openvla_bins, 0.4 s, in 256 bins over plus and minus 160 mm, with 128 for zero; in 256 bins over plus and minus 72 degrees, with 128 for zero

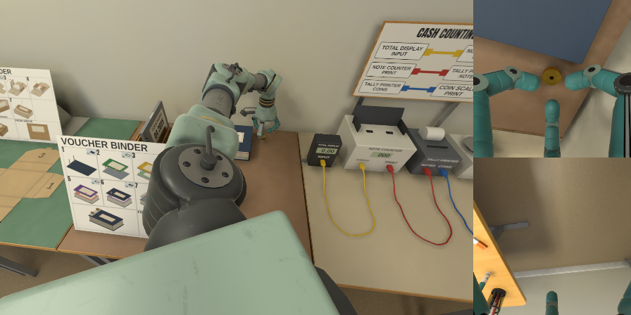R 436 800 -135, 0 68 73, 71 -52 48, 142, tips 0 -101 134, 88 51 134, -88 50 134. L 116 -107 929, 0 68 74, -62 -58 53, 32, tips 0 25 131, 20 -12 131, -20 -12 131. Base. Head 72 47. Camera 642, 0 -68 -74

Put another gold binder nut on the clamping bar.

128 128 128 128 128 128 255 128 128 128 128 128 128 128 128 128 128 140 140 128 128 128 63 128 128 129 129 127 129 127 127 129 128 128 128 128 128
